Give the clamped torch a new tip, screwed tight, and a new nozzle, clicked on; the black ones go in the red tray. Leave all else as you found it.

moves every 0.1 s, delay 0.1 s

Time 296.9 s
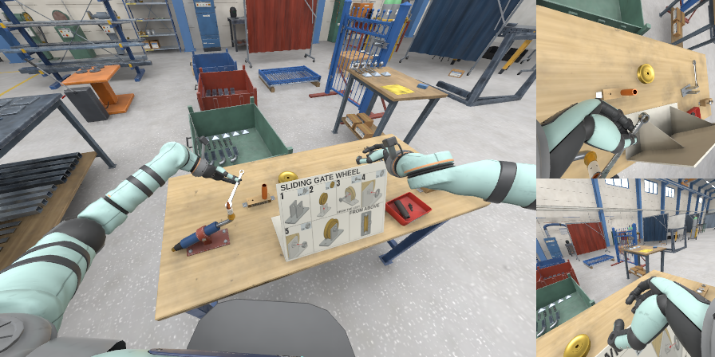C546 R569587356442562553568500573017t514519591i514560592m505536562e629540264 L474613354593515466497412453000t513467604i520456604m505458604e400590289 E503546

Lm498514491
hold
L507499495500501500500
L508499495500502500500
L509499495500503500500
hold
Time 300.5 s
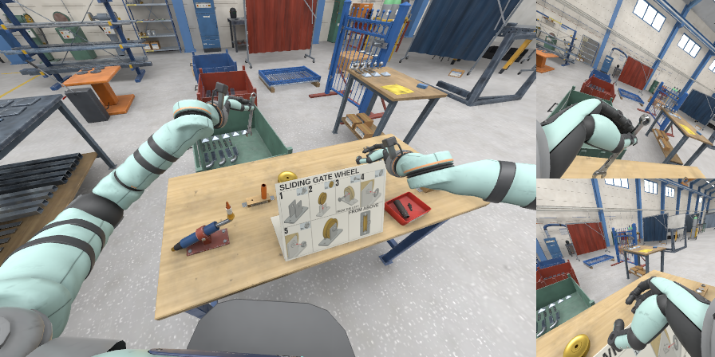C546 R569587356442562554568500573017t514519591i514560592m505536562e628540265 L487559379585531543545500411000t512467604i519457604m506457605e408582301 E503546

hold
B501498499
B504492495
B509484490
B514475486
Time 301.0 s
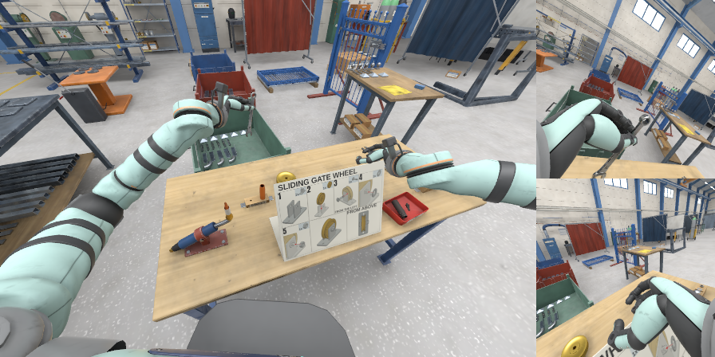C546 R570586356443562554568500573017t514519591i514560592m505536562e629540266 L487559380585530543545500411000t512467604i519457604m506457605e408582301 E503546

B518467482
B522460477
B525454473
B528449470
L500498497501499500500 B529446468
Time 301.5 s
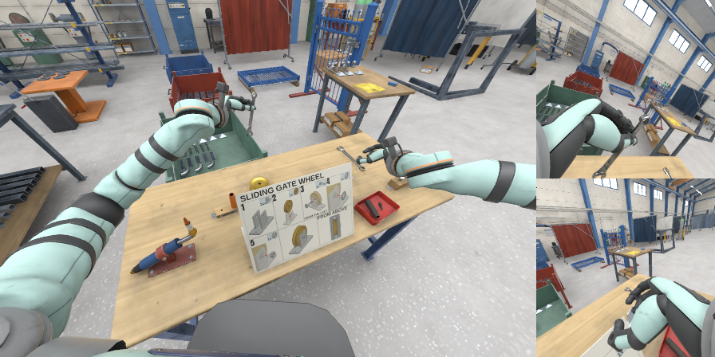C546 R570587356442562553568500573017t514519591i514560592m505536562e625540264 L487559380585531543545500411000t512467604i519457604m506457605e405581298 E503546

B530443467
B531441466
B531442466
B530443467
B529446469
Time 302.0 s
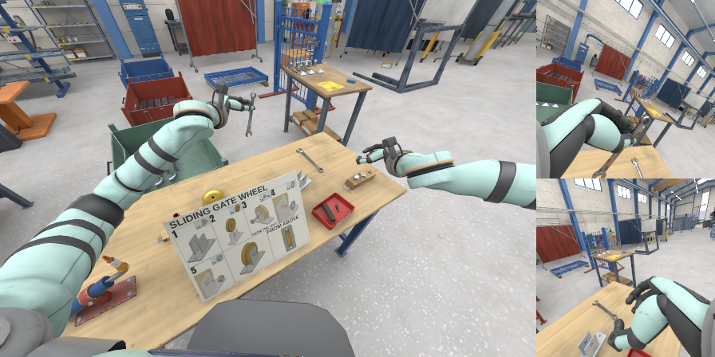C546 R569587356442562554568500573017t514519591i514560592m505536562e624540264 L486559379584531544546500411000t512467604i519457604m506457605e403582297 E503546

Lt507468482 B527450472
B524456475
B520462478
B516469482
B513477487
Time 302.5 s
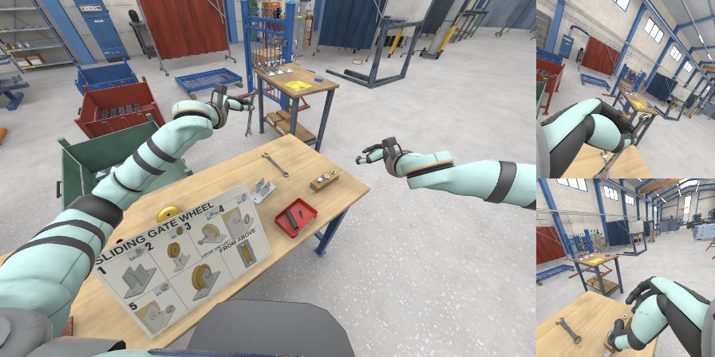C546 R568587356442561553568501573017t514519591i514560591m505536562e624540264 L486559379584531544546500411000t513467604i519457604m506457605e403582298 E503546

B508486491
B504494496
B504496497
B509492494
B517486489
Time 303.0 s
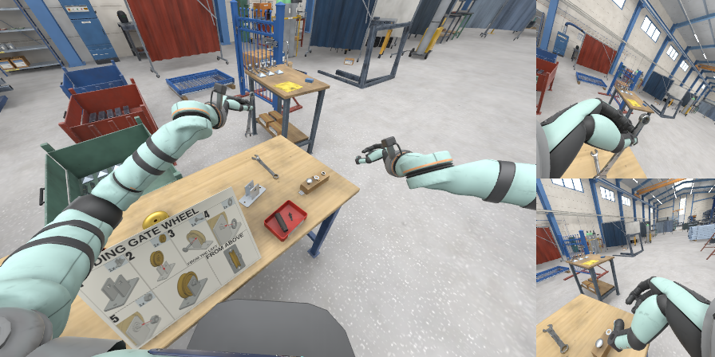C546 R569586356442562554568500573017t514519591i514560592m505536562e628540265 L486559379585530544546500411000t513467604i519457604m506457605e407582300 E503546

B524479484
B530473479
B536468475
Li498511495 B541463473
B545460470
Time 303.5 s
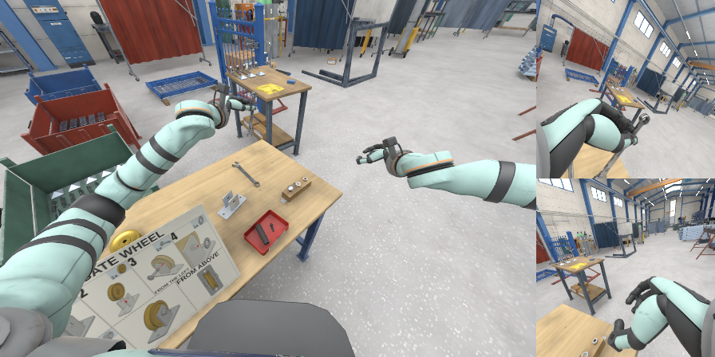C546 R570587357442562554568500573017t514519591i514560592m505536562e625540264 L487559380585531544546500411000t513467604i519457604m506458605e406582298 E503546

B547458468
B548456466
B549455466
B548456467
B547458468
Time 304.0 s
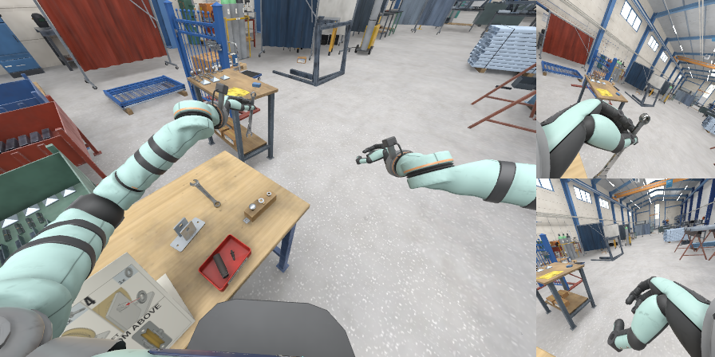C546 R569587356442562554568500573017t514519591i514560591m505536562e625540263 L487559379585531544546500411000t513467604i520456604m506457605e405582296 E503546

B544460470
B541463472
B536468475
B530473479
B524479484
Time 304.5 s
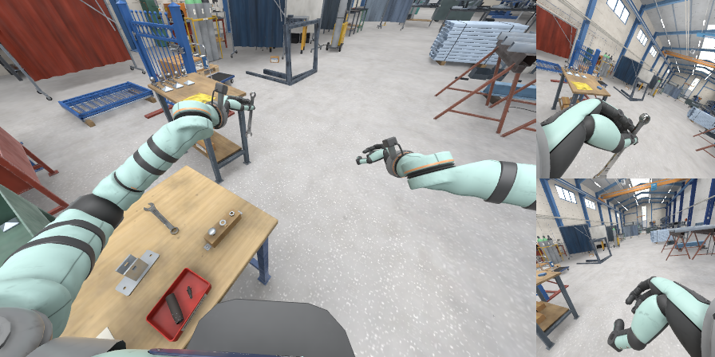C546 R569587355442561553568501573017t514519591i514560592m505536562e625539262 L486559379584531544546500411000t513467604i520456604m506457605e404582297 E503546

B518485488
B510491493
hold
hold
hold
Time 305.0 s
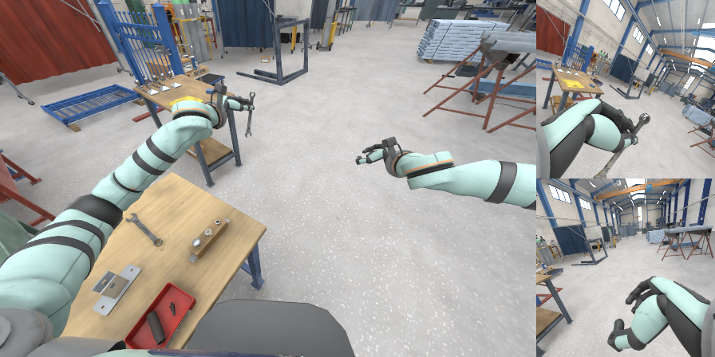C546 R568587355442561553568500573017t514519591i514560591m505536562e627539263 L486559378584531544546500411000t513467604i520456604m506457605e406582299 E503546

hold
hold
hold
hold
hold
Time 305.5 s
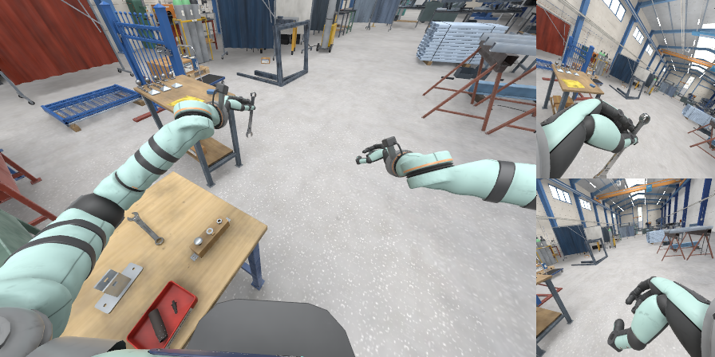C546 R569587356442562553568500573017t514519591i514560592m505536562e627540265 L487559380585531544546500411000t513467604i520456604m506457605e408582300 E503546

hold
Lt506467481
R499499498 L499499498
R499503500e501512500 L500503500e506512500
R499510500e502525499 L500510500e511524499
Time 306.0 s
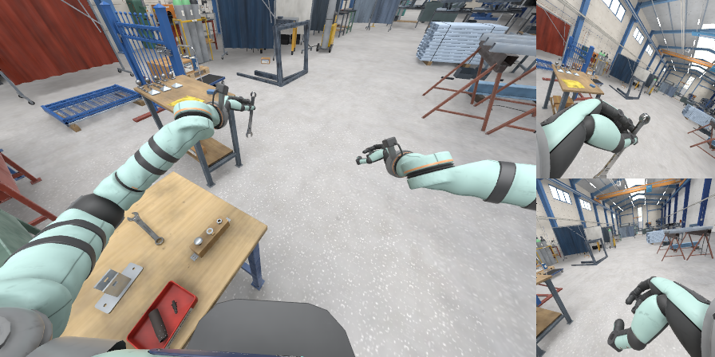C546 R569587356442561554568500573017t514519591i514560592m505536562e628540265 L487559379585531544546501411000t513467604i520456604m506457605e408582301 E503546

R500516500e503532499 L500517500e512532499
R500520499e503535499 L500519499e512535499
R499525499e502539499 L499524499e512537498
R499521499500500500500e502534500 L499521499e510532500
R499517499e502529500 L499518498e508528502
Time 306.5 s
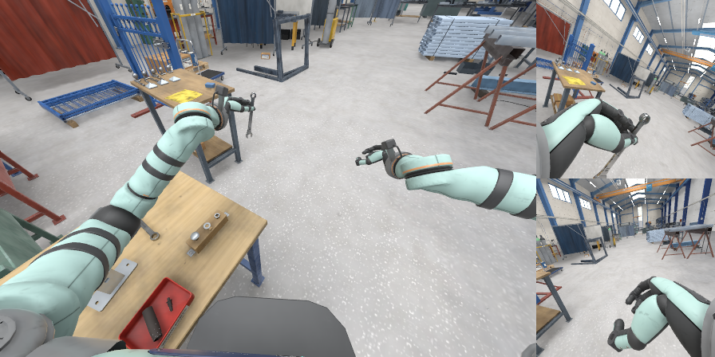C547 R569589355442562553568500573017t514519591i514560591m505536562e629547262 L486561378585531544546500411000t513467604i520456604m506457605e414589298 E503546

R499517499e501528501 L499518498e507527502
R499518499e501528501 L499518499e507527502
R499518499e501528501 L499518499500500500500e507527502
R499518499e501528501 L499518499e508527503
R499518499e501527501 L500518499e507527503
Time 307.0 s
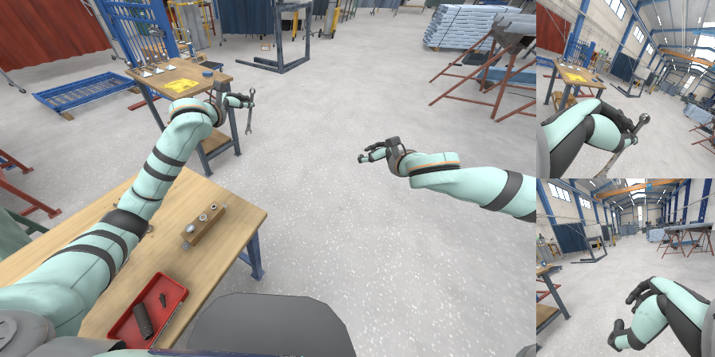C549 R569588351442562553568501573017t514519591i514560592m505536562e630551259 L486561374585531544546500411000t513467604i520456604m506457605e417593295 E503546

R499518499e501527501 L499517499e507526503
R499516499e501526501 L499516499e507525503
R499516498e501526501 L499516498e508526503
R499517498e501528501 L499517498e509527503
R499517499e501530501 L499517499e510528503
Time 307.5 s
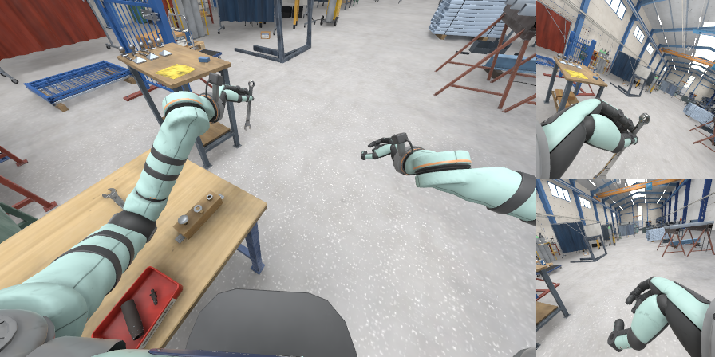C551 R569587346442562553568501573017t514519591i514560592m505536562e631553254 L486559370585531544546500411000t513467604i520456604m506457605e421596291 E503546

R499514499e501529501 L500514498e511526505
R499509498e501526501 L500509498e512523507
Re500520500 L499502498e512515504
Le508506500
hold
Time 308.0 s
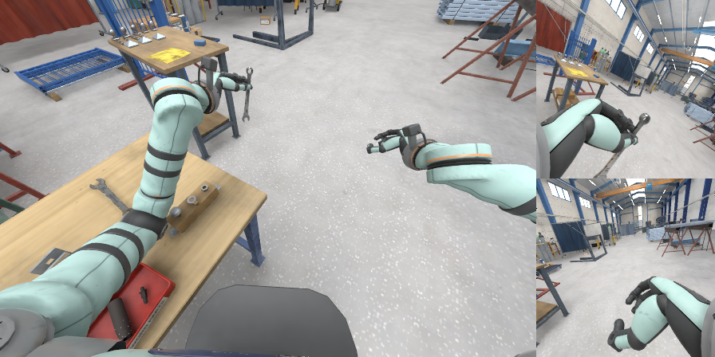C553 R568582342442562553568501573017t514519591i514560592m505536562e631557249 L486555365585531544546500411000t513467604i520456604m506457605e427599289 E503546

hold
hold
hold
E512499
E538497
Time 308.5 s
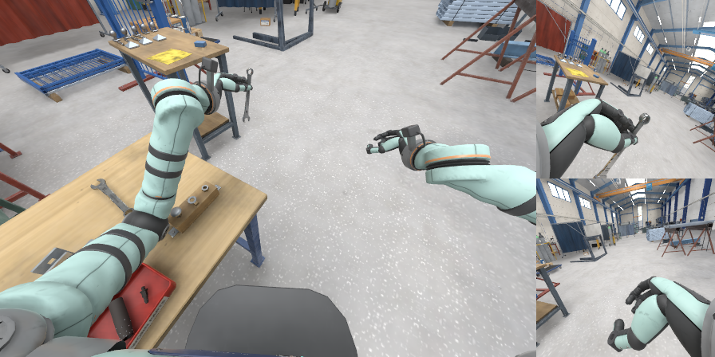C553 R569583342442562553568500573017t514519591i514560592m505536562e631558249 L486555365585531543546500411000t513467604i520456604m506457605e428599290 E503546

L499499498 E571494
E597492
E606491
E594492
E564495
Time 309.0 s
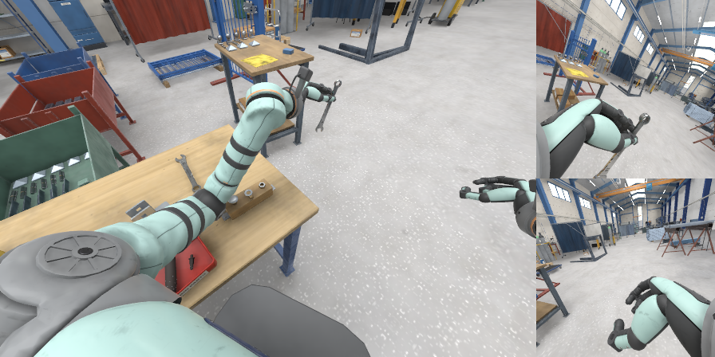C550 R609584303469562572592500539017t514519591i514560592m505536562e628559193 L543556358595531505505500400000t513467604i520456604m506457605e459600313 E528544

hold
hold
hold
hold
hold
hold
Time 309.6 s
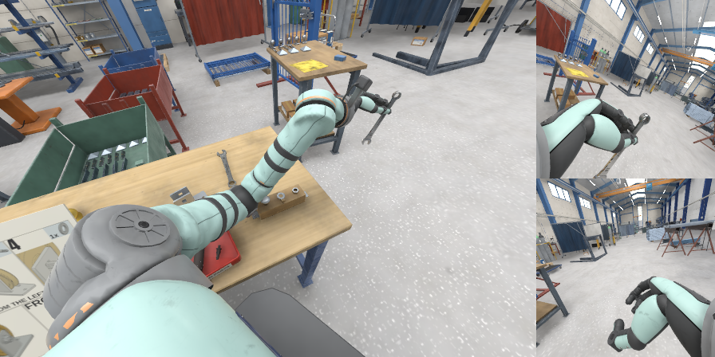C548 R620584284482562577597500523017t514519591i514560592m505536562e620559172 L564557349594531489488500401000t513467604i520456604m506457605e473601319 E537543

L488498506499499502500
L476498513497499504500
L466498518495499506500
L459497523495498508500
L456497525495498509500
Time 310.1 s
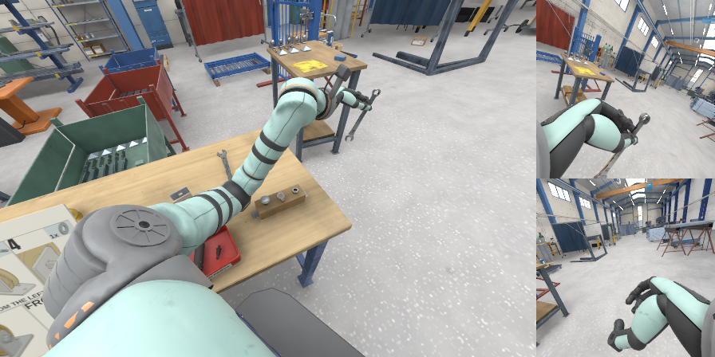C548 R620584284482562577597501523017t514519591i514560592m505536562e620559172 L553557356592537489490494401000t513467604i520456604m506457605e468599322 E537543

L456497525494498510500
L456497525494498510500
L456497525494498509500
L456497525494498509500
L456497525494498509500
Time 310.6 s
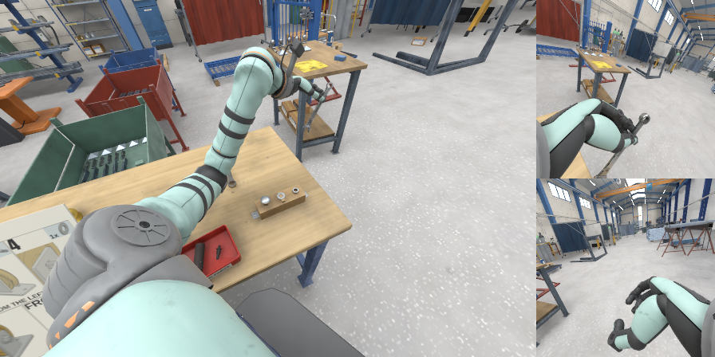C548 R620584284482562577597500523017t514519591i514560591m505536562e620559172 L528556370585552487496482402000t513467604i520456604m506457605e452590330 E537543

L456498525494498509500e474480508
L456499524494498510500e477480506
L456501522494498510500t507467480e478481504
L456503521495497510500e478482502
L456506519495497510500e479484501
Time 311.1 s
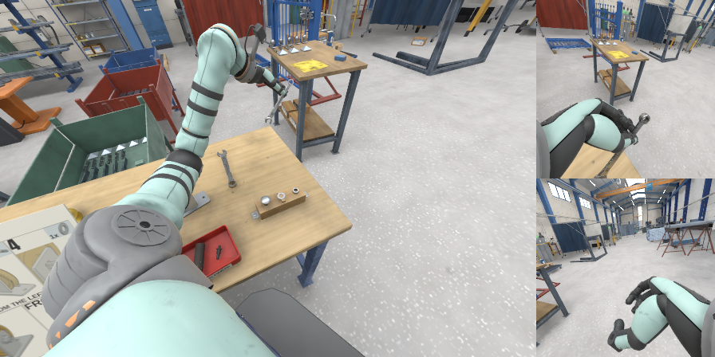C548 R620584284482562576597500523017t514519591i514560592m505536562e620559172 L504557383575564483504470405000t514467604i521456605m506457605e437579334 E537543

L456509517494498510500e481486499
L457512515494498510500e482487498
L457514513494498510500e483489497
L458518511494498511500t505468482i496513494e486493497
L460519508494497511500e487495496
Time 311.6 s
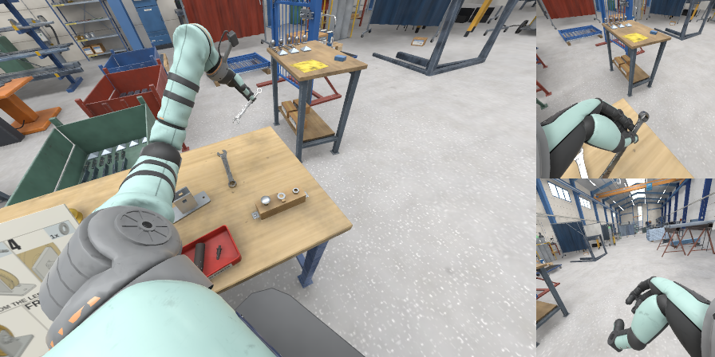C548 R620584284482562576597500523017t514519591i514560592m505536562e620559172 L479565393563575477514461409000t515466604i521455605m506458605e426572333 E537543

L461521506494497510500e487497495
L461523505494498510500e488499494
L461524504494498510500e490501494
L462524503494498510500e492502494
L462525503494498510500e494501496
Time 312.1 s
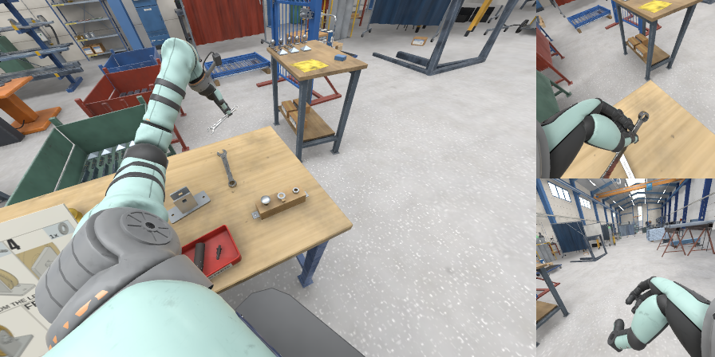C548 R620584284482562576597500523017t514519591i514560592m505536562e621559172 L457578396549582470526454415000t515466604i521455605m506458605e418570330 E537543

L462525503495498510500e496502497
L462525503495498510500e498503498
L463524503494498509500e501502500
L465523503495498509500t504468481m498517489
L468521503496498509500
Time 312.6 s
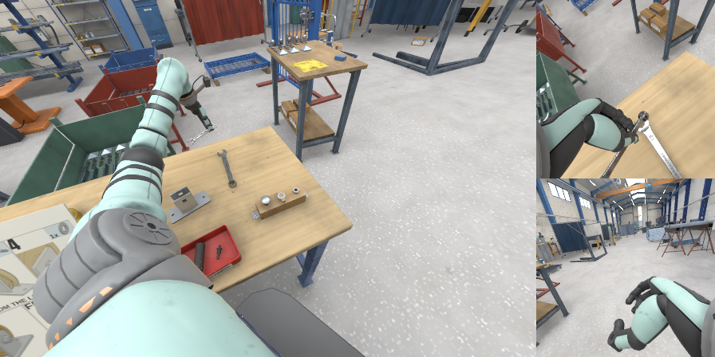C548 R620584284482562576597500523017t514519591i514560592m505536562e621559172 L435593398536585462537450422000t515466604i521455605m506458605e416571328 E537543

L475516502496498507500
L483510500497499505500
L492504500
L497500499501500502500
hold
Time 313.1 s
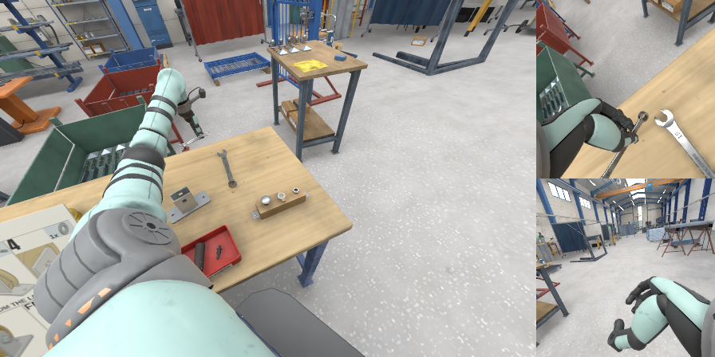C548 R620584284482562576597500523017t514519591i514560592m505536562e621559172 L424601399529586458543449426000t515466604i521455605m505458605e417571329 E537543

Lt503469481i496514493m499516489
hold
hold
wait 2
L501498498
hold
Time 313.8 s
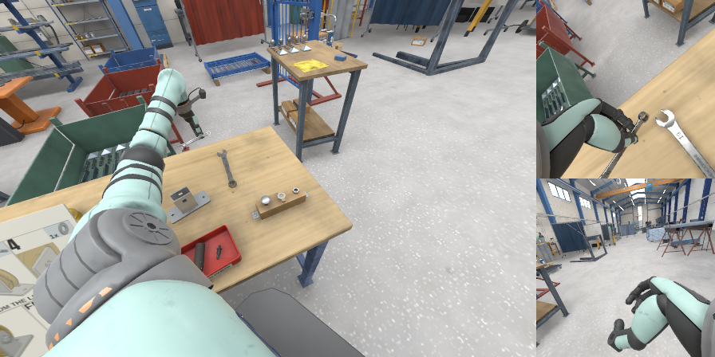C548 R620584284482562576597500523017t514519591i514560592m505536562e621559172 L424601399528587459544450425000t514466604i521455605m505458605e416571328 E537543

Lt503468482m499515490
hold
hold
L493505496
L486513493501501500500
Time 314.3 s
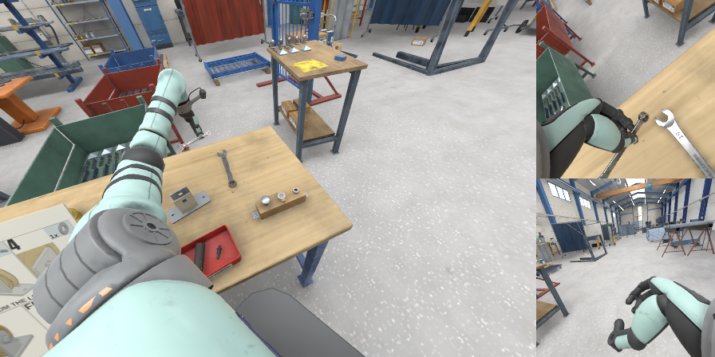C548 R620584284482562576597500523017t514519591i514560592m505536562e621559172 L425601399528587459544450425000t514466604i521456605m505458605e416571328 E537543

L483516491502502500500
L482517490502503500500
L481518491502503501500
L481518491502502501500
L482517491502502500500
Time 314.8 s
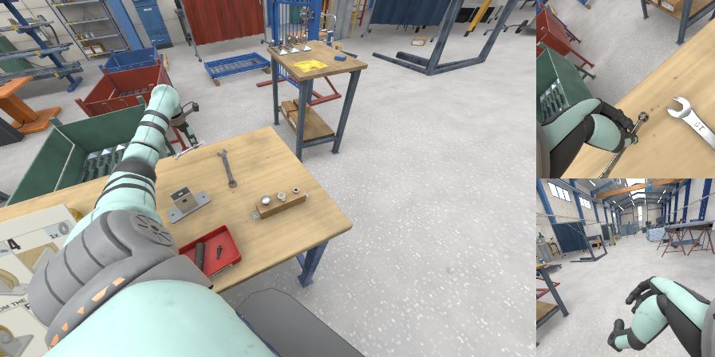C548 R620584284482562576597500523017t514519591i514560592m505536562e621559172 L415611395526588460541452422000t514466604i521456605m505458605e410577322 E537543

L483516491502502500500
L487514493
L491511495501501501500
L495510497
L499509498
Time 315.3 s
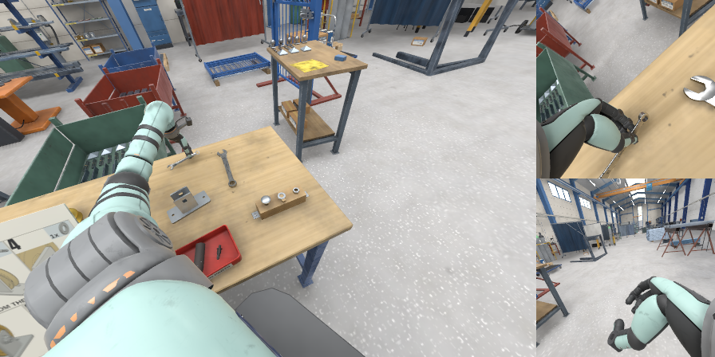C548 R620584284482562576597500523017t514519591i514560592m505536562e621559172 L407620392525589462539455420000t514466604i521456605m505458605e406581316 E537543

L501505498
hold
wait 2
L500498499
L500499499
L500501499
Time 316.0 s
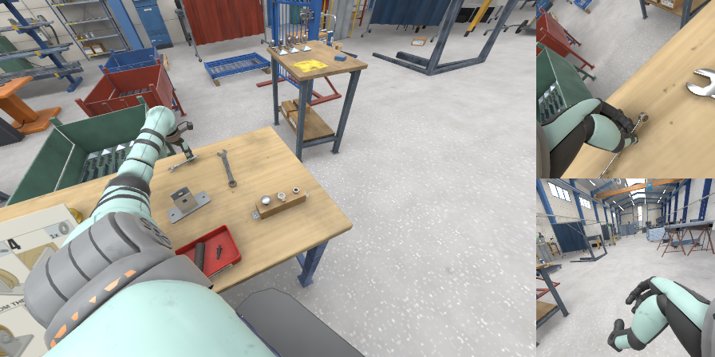C548 R620584284482562576597500523017t514519591i514560592m505536562e621559172 L407623392524589462539455420000t514466604i521456605m505458605e406583316 E537543

L500502499
L500502499
L500502499
L500502498
L500498499
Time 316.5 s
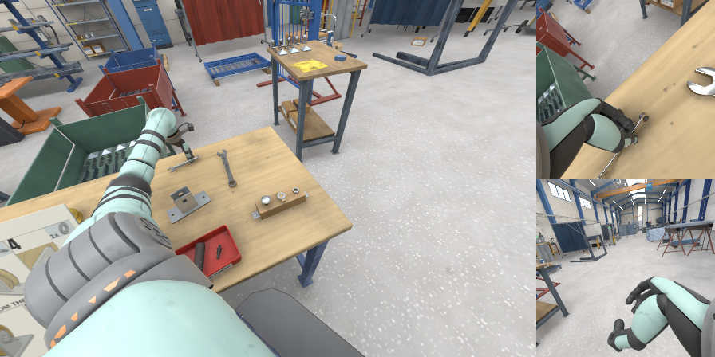C548 R620584284482562576597500523017t514519591i514560591m505536562e621559172 L407625392524589462539455420000t514467604i521456605m505458604e406583316 E537543

hold
Lt502468481m498514491
hold
hold
hold
L500499498t501477489i499503499m499505498
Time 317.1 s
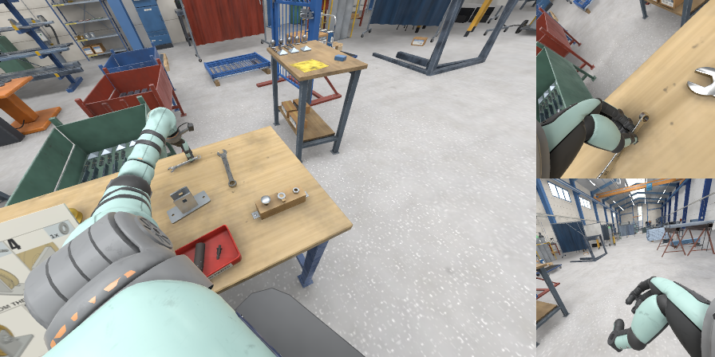C548 R620584284482562576597500523017t514519591i514560592m505536562e621559172 L407625392524589462539455420000t514467604i521456605m506458604e406583316 E537543

Lt499507499i500501500m500501500
Lt500511499i500501500m500501500
Lt501510498
Lt501512498
Lt499505500i500499500
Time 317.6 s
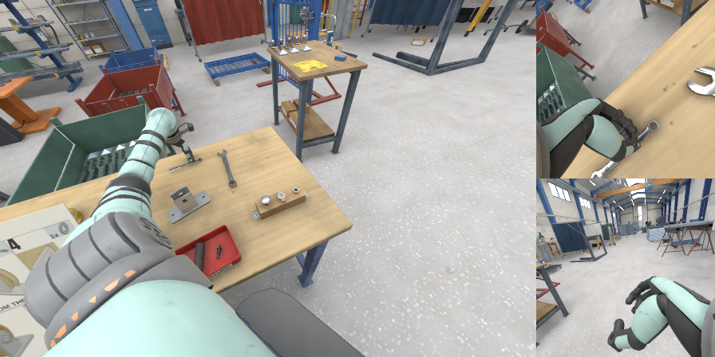C548 R620584284482562576597500523017t514519591i514560592m505536562e621559172 L407625392524589462539455420006t514476603i521457604m506458605e406583316 E537543

Lt499500502
Lt499496502
hold
hold
hold
L496495504
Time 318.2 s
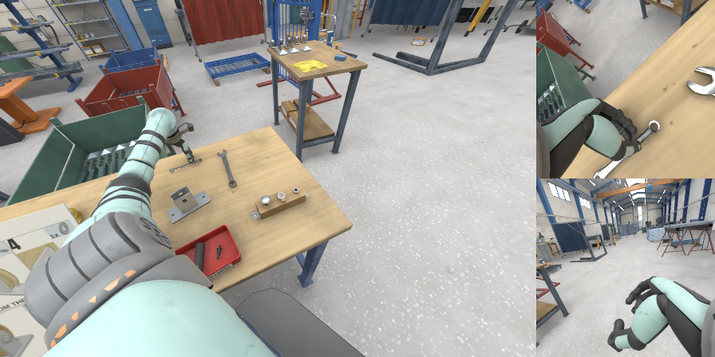C548 R620584284482562576597500523017t514519591i514560592m505536562e621559172 L407625392524589462539455420007t513477604i520456604m506458605e406583316 E537543

L493491508501500499500
L493484508
L493475507
L493465507
L493457508
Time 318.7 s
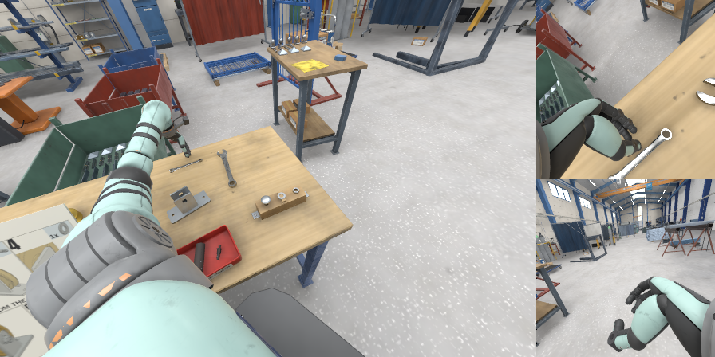C548 R620584284482562576597500523017t514519591i514560592m505536562e621559172 L404618396525589463539455419007t513476604i521456604m506458605e408578320 E537543

L492455509
L492457508
L494466506
L496476504
L498486501
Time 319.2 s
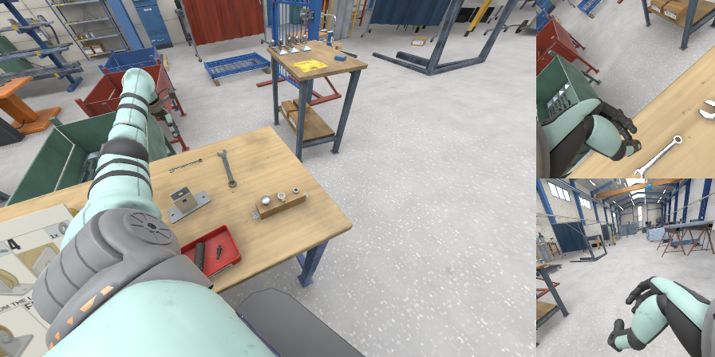C548 R620584284482562576597500523017t514519591i514560591m505536562e621559172 L400597401525589463539455419007t513476604i521456604m506458605e412563328 E537543

L500493500
L500497499
hold
hold
hold
R500497498 L501497498
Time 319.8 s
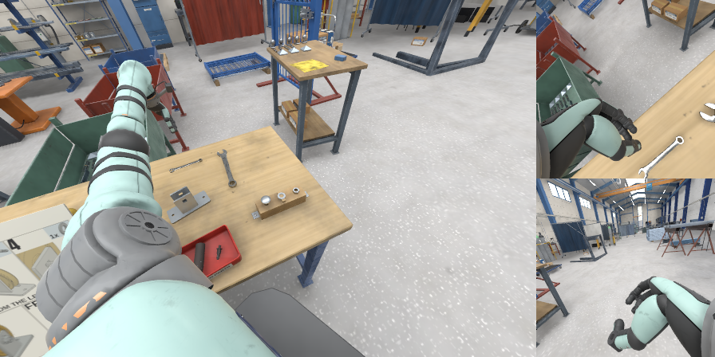C548 R620584284482562576597500523017t514519591i514560592m505536562e621559172 L399594402525589463539455419007t513476604i521456604m506458605e413559329 E537543

R500492498e498503500 L500492498e502493501
R500486498e497503500 L500486498e504485501
R500481498e496498500 L500480497e504479500
R499477498501500500500e495494501 L500477497e504475500
R500474498e496490501 L500473498e505471501
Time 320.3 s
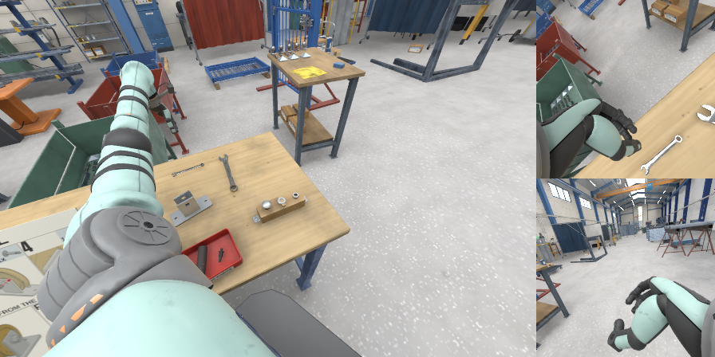C547 R622584286482562577597500523017t514519591i514560592m505536562e621565174 L401593404525589463539455419007t513476604i521456604m506458605e416560331 E537543

R500476499e496490502 L500474499e505473501
R500480499e497491502 L500479499e505477501
R501482499e497491501 L501482499e504480500
R501484499e496491501 L501484499e503481500
R500484498e496490501 L500483498e504479500
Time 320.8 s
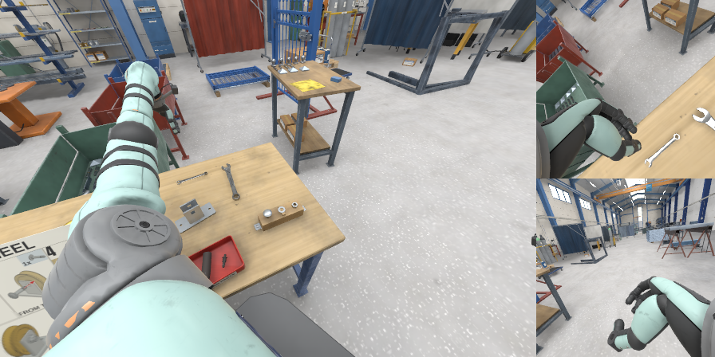C546 R624583289482561577597500523017t514519591i514560591m505536562e622570178 L404592408525589463539455419007t513476604i521456604m506458605e421557335 E537543

R499481498e496489501 L500480498e504476500
R500481499e496488502 L501480498e504475500
R501480499e496487502 L500480498e505473500
R500479499e496487502 L501478499e506470501
R500480498e496487502 L501478499e507469501
